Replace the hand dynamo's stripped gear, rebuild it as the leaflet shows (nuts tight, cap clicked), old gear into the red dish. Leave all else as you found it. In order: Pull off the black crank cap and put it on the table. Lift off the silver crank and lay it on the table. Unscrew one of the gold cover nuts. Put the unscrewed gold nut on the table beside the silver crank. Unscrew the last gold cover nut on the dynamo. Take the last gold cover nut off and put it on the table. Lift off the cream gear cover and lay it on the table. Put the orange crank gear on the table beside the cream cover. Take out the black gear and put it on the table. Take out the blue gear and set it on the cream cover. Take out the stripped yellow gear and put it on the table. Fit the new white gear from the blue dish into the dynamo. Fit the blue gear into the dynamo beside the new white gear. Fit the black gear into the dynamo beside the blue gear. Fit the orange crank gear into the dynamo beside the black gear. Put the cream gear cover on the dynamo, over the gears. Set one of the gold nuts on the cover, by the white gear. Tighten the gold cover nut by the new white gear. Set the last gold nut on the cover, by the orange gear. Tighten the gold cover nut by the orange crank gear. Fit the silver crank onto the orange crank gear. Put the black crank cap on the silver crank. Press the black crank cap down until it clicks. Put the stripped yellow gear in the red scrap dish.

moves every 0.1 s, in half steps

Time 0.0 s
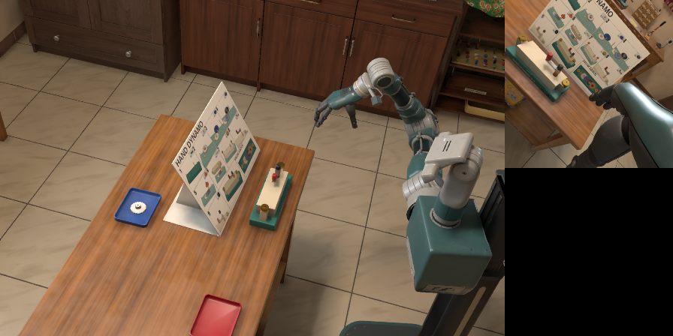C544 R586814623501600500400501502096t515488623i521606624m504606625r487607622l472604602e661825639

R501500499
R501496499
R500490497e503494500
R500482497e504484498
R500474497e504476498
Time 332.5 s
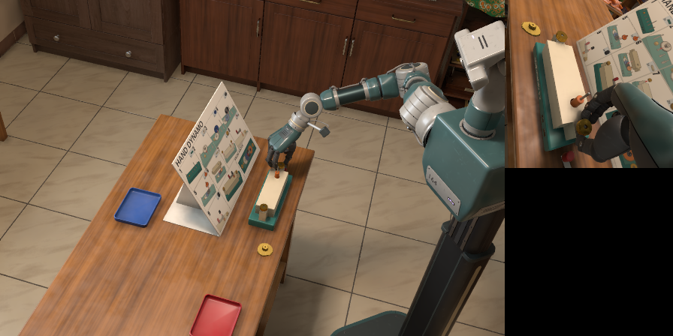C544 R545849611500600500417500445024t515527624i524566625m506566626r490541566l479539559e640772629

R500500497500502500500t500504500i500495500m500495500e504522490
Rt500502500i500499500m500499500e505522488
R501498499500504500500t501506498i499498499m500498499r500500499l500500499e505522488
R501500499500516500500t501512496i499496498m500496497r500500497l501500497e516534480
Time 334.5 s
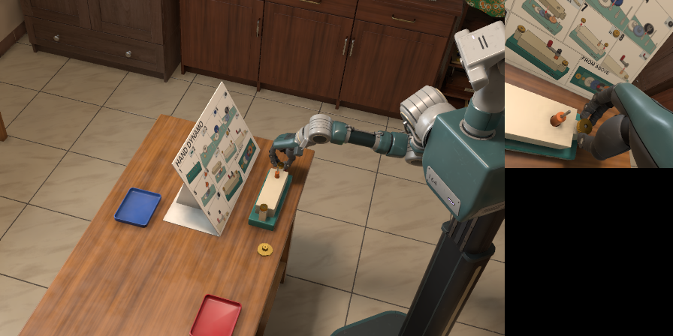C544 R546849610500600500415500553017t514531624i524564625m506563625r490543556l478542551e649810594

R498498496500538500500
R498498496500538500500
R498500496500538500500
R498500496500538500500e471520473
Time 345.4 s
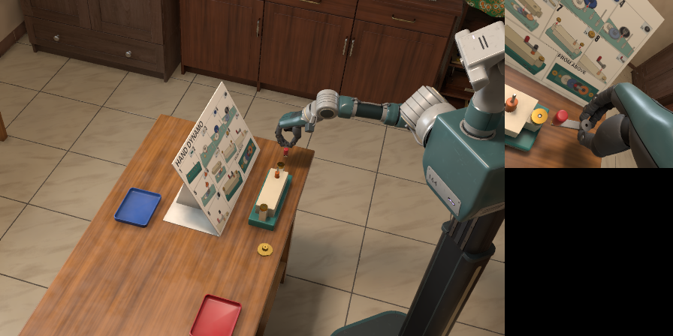C544 R550838625499600500408499540010t515535624i524560625m507558625r490541557l478541552e655794610

R474426422500510500500
R468456405499512499500
R466484401500512500500r499502499
R471506413500510500500
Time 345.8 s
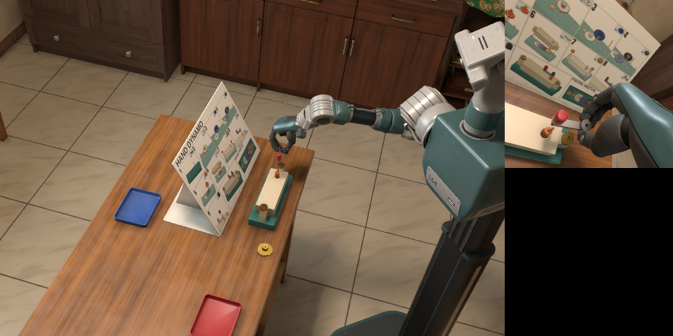C544 R543830606499600500412499547010t515535624i524560625m507558625r490542556l478542551e646799609

R479516434500508500500
R489512462
hold
hold
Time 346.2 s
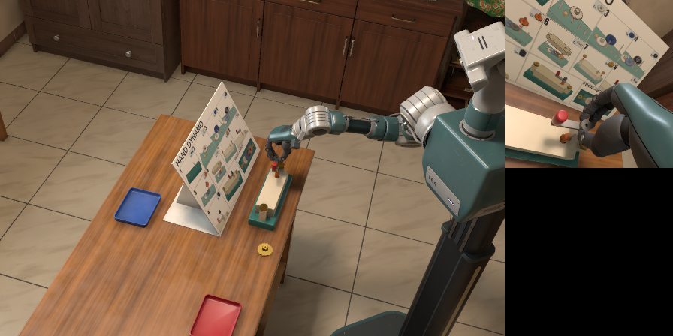C544 R541832600500600500413500549010t515535624i524560625m507558625r490543555l478542551e641803606

hold
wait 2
R501500499
R503500500
hold
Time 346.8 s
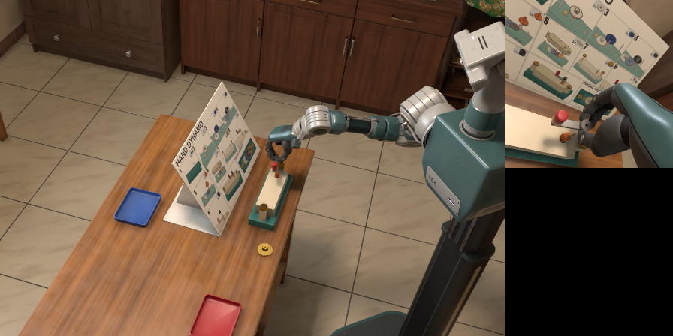C544 R541833600500600500413500549010t515535624i524560625m507558625r490543555l478542551e641803606

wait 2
R501502499
R503506497497502500500
R504508498494502500500
R506508500493500502500
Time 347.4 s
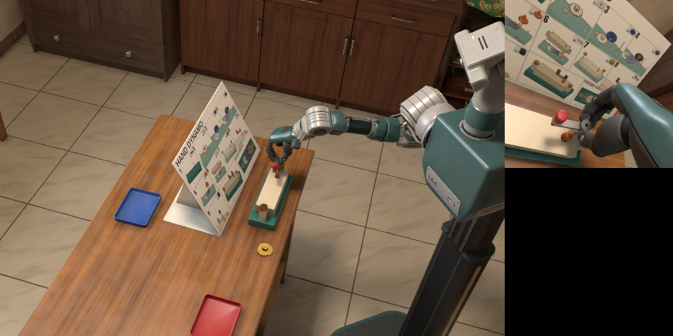C544 R541834600500600498413501550010t515535624i524560625m507558625r490543555l478542551e642804606

R506510500494500503500
R506510497494500503500
R506510497496500502500
R506510500496500502500
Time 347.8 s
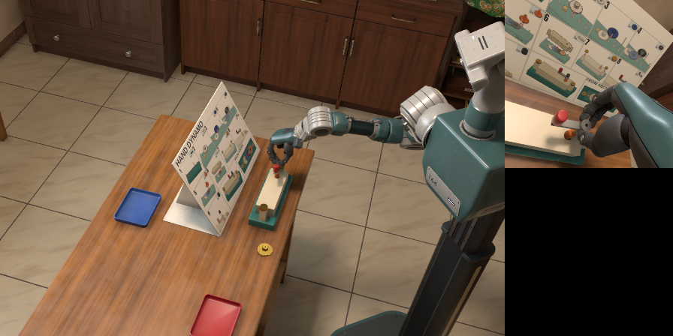C544 R542836600498600494413501550010t515535624i524560625m507558625r490543555l478542551e645804604

R504512498
R501512499
R500510497e502496504
R500510497
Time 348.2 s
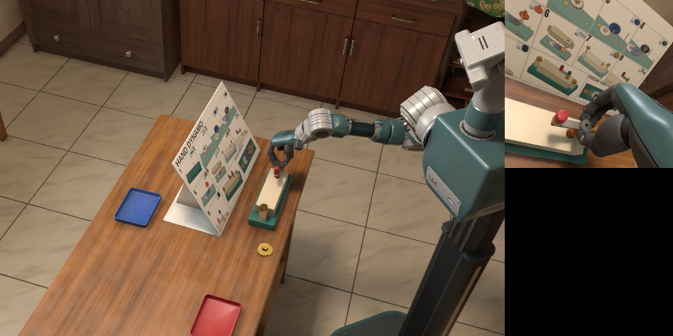C544 R543838600498600493413501550010t515535624i524560625m507558625r490543555l478542551e646804604

R501510499
R501510499
R501508499
R500510497
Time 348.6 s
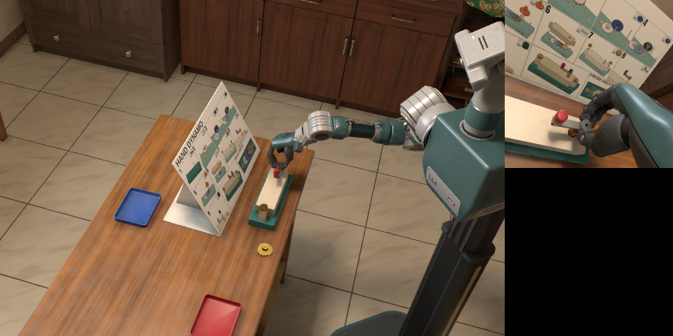C544 R543841600497600493413501550010t515535624i524560625m507558625r490543555l478542551e647804603

R500510497
R500510497
R501508499
R501510499
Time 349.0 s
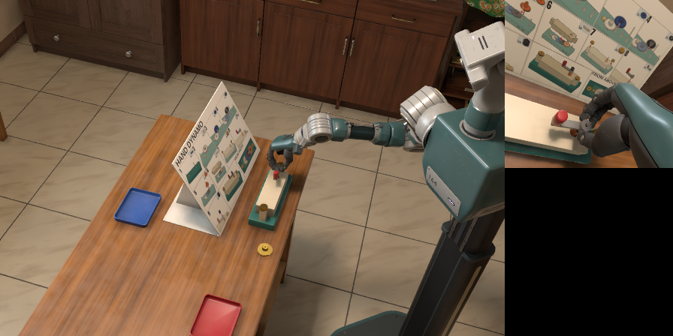C544 R543843600497600493413501550010t515535624i524560625m507558625r490543555l478542551e647805603

R501510499
R500510497
R501506499
R501502499
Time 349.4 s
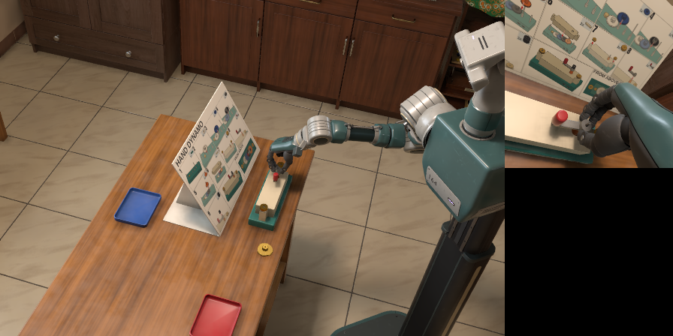C544 R543845600498600493413501550010t515535624i524560625m507558625r490543555l478542551e647805602

hold
hold
Rt500506498i499497499m500497499
Rt500501500i500499500m500499500
Rt500499500i500501500m500501500
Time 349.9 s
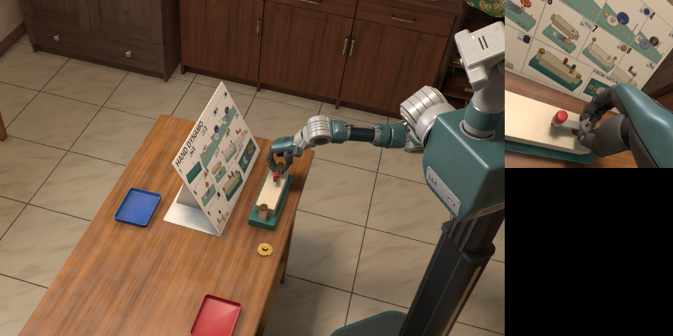C544 R543845600497600493413501550010t515534624i524561625m507558625r490543555l478542551e647805602

R500500497499498499500t500499500i500501500m500502500
Rt500498500i500502500m500502500
R500494500500500500500t500497500i500503500m500503500
R500472500t500493500i500507500m500509500r500499502l500499501
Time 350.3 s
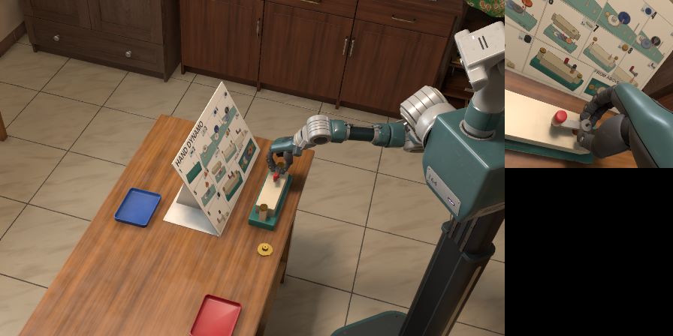C544 R543845600498600492413502549015t515532624i524563625m507561625r490543555l478542551e647805602

R503452506501492501500t500491500i500508500m500511500r501496503l500500503
R508466529501460501500i500505500m500508500r500499505l500499503
R514492556501428501500r500499504l501498506
R516508572501416501500r500500507
